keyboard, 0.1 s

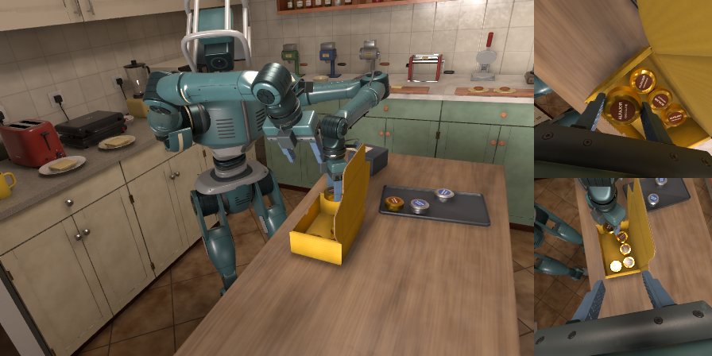R 57 326 734, 29 89 36, 88 -10 -47, 60. L 153 538 927, 0 100 1, 15 1 -99, 56. Base. Camera 1512, -4 45 89, 100 10 0

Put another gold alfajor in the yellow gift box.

L> a7 f13 s4 x3
